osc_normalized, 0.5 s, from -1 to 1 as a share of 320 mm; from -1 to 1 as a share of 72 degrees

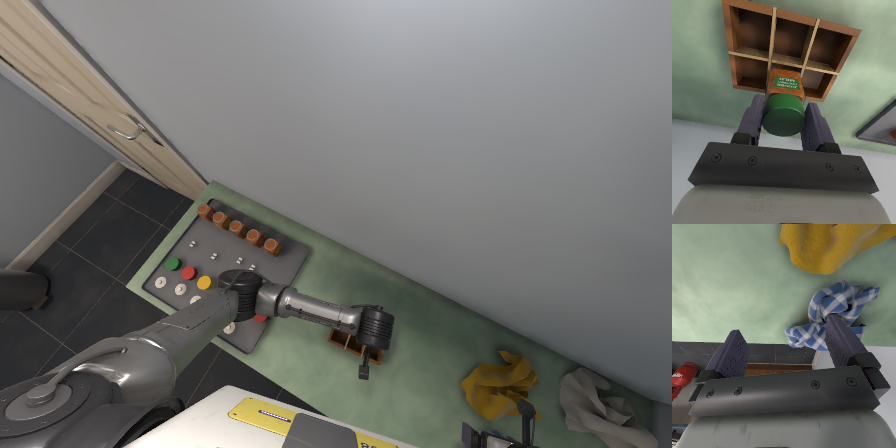R 50 -400 171, 0 0 -100, 0 -100 0, 94. L 218 -73 137, 0 0 -100, 13 99 0, 46. Base. Head 15 69. Camera 214 15 883, 35 9 -93, 26 -97 0

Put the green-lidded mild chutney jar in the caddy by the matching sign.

[0.000, 0.000, 0.000, 0.000, 0.000, 0.000, -1.00, 0.000, 0.000, -0.034, 0.000, 0.000, -0.019, 0.23, 0.000, 0.000, 0.000, 0.000, 0.000]
